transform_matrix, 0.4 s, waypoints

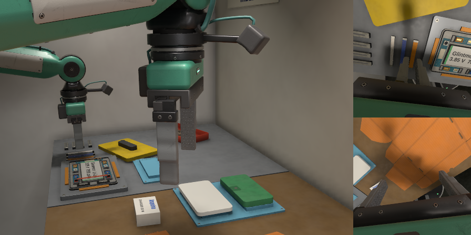R 530 11 194, 0 0 -100, 0 -100 0, 110. L 149 475 46, 1 0 -100, 47 -89 1, 14. Base. Camera 622 -423 353, -21 95 -24, 98 21 -3
right matrix: 1.000 0.000 -0.002 0.530 0.000 -1.000 -0.002 0.011 -0.002 0.002 -1.000 0.194; gripper: 0.110
left matrix: 0.885 0.465 0.009 0.149 0.465 -0.885 -0.005 0.475 0.005 0.008 -1.000 0.046; gripper: 0.014
base: 0.000 0.000 0.000

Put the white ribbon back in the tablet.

right matrix: 1.000 0.000 -0.001 0.530 0.000 -1.000 -0.001 0.011 -0.001 0.001 -1.000 0.194
left matrix: 0.885 0.466 0.008 0.122 0.466 -0.885 -0.002 0.515 0.006 0.006 -1.000 0.031
